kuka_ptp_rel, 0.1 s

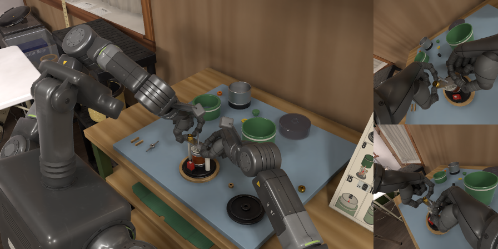R joints 85 52 -60 121 -80 47 -125, 432 -19 105, -37 73 -57, 89 46 1, 0, tips 19 40 105, 19 53 105, 7 44 65, -10 42 59, -22 40 53. L joints 135 21 -93 117 87 -98 111, 436 34 110, 0 0 -100, -95 -30 0, 2, tips 11 -36 106, 24 -61 109, 7 -44 70, -10 -41 63, -21 -40 56. Torso joints 150. Base. Camera -84 -587 745, 52 62 -59, 74 -67 -6

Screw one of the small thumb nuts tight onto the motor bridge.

R: GRIP(0.4)
L: GRIP(0.0)
L: SET_thumb({thumb_x -2.4, thumb_y 3.3, thumb_z 1.2})
L: SET_index({index_x 2.4, index_y -3.3, index_z 1.6})
